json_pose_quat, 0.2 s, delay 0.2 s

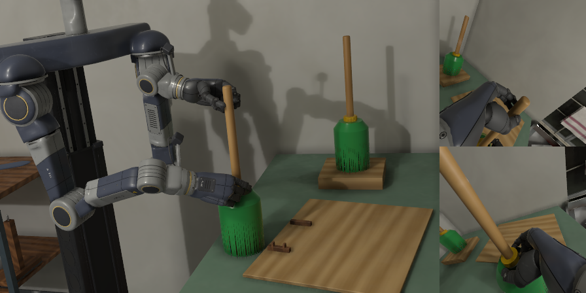R 467 110 969, -19 84 -50, 97 23 2, 30, tips 16 16 124, 15 78 125, 6 44 74, -10 40 66, -21 39 60. L 462 116 1189, 89 -30 -35, -32 -95 0, 16, tips 15 -31 124, 24 -62 126, 5 -63 125, -10 -40 61, -21 -40 55. Base. Camera 1451 -879 1491, -69 67 -28, 71 69 -11
{"right": {"position": [0.467, 0.110, 0.969], "rotation": [0.386, -0.534, -0.682, -0.317], "gripper": 0.030, "thumb": [0.016, 0.016, 0.124], "index": [0.015, 0.078, 0.125], "middle": [0.006, 0.044, 0.074], "ring": [-0.010, 0.040, 0.066], "little": [-0.021, 0.039, 0.060]}, "left": {"position": [0.462, 0.116, 1.189], "rotation": [0.093, 0.809, -0.136, 0.564], "gripper": 0.016, "thumb": [0.015, -0.031, 0.124], "index": [0.024, -0.062, 0.126], "middle": [0.005, -0.063, 0.125], "ring": [-0.010, -0.040, 0.061], "little": [-0.021, -0.040, 0.055]}, "base": [0.000, 0.000, 0.000]}

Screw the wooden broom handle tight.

{"right": {"position": [0.467, 0.110, 0.951], "rotation": [0.383, -0.541, -0.685, -0.302], "gripper": 0.031, "thumb": [0.001, 0.016, 0.122], "index": [0.011, 0.080, 0.125], "middle": [0.006, 0.043, 0.074], "ring": [-0.010, 0.039, 0.066]}, "left": {"position": [0.465, 0.118, 1.188], "rotation": [0.219, 0.759, -0.314, 0.527], "gripper": 0.001, "thumb": [0.018, -0.061, 0.112], "index": [0.021, -0.045, 0.119], "middle": [0.005, -0.048, 0.119], "ring": [-0.010, -0.041, 0.058], "little": [-0.021, -0.040, 0.053]}}
